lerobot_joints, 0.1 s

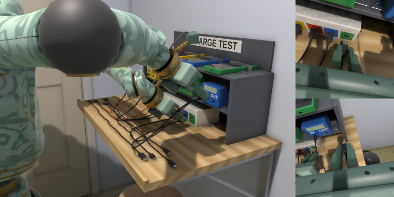R joints 129 76 -124 133 -155 68 54, 523 -326 170, 76 -1 -65, 0 -100 1, 11. L joints 84 -17 -100 65 56 -94 -57, 575 -157 36, 77 0 -64, 0 -100 0, 15. Torso joints 276. Base. Camera 101 -855 372, 43 85 -30, 89 -45 -1
{"right_j1.pos": 129.3, "right_j2.pos": 76.4, "right_j3.pos": -124.1, "right_j4.pos": 133.0, "right_j5.pos": -155.1, "right_j6.pos": 68.3, "right_j7.pos": 53.6, "right_grip.pos": 10, "left_j1.pos": 84.2, "left_j2.pos": -17.3, "left_j3.pos": -99.8, "left_j4.pos": 64.7, "left_j5.pos": 55.6, "left_j6.pos": -94.4, "left_j7.pos": -57.0, "left_grip.pos": 13, "t1.pos": 275.6, "forward.pos": 0.0, "left.pos": 0.0, "turn_left.pos": 0.0}

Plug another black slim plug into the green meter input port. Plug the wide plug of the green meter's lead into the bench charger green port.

{"right_j1.pos": 129.3, "right_j2.pos": 76.3, "right_j3.pos": -124.1, "right_j4.pos": 133.0, "right_j5.pos": -155.1, "right_j6.pos": 68.3, "right_j7.pos": 53.6, "right_grip.pos": 0, "left_j1.pos": 84.2, "left_j2.pos": -17.4, "left_j3.pos": -99.8, "left_j4.pos": 64.0, "left_j5.pos": 55.4, "left_j6.pos": -93.6, "left_j7.pos": -57.5, "left_grip.pos": 0, "t1.pos": 275.6, "forward.pos": 0.0, "left.pos": 0.0, "turn_left.pos": 0.0}
